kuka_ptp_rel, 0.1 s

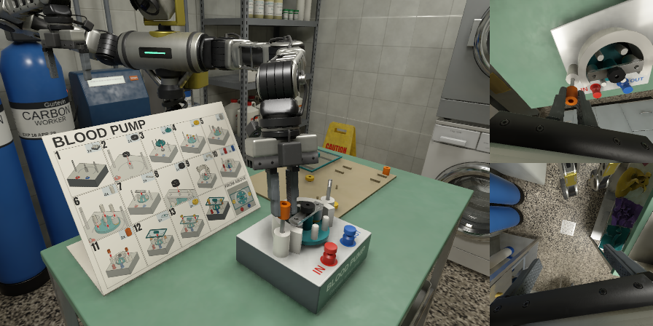R joints 122 52 -90 128 -59 98 -102, 295 -172 314, 0 0 -100, 0 100 0, 110. L joints 92 53 -96 50 86 -74 31, 578 515 164, 23 15 -96, -55 84 0, 19. Torso joints 476. Base. Camera 1026 580 440, -88 -26 -40, -29 96 1

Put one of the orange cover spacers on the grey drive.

L: PTP_REL {A1 -0.27, A2 0.01, A3 0.03, A4 0.01, A5 -0.02, A6 0.24, A7 0.04}
L: GRIP(0.0)
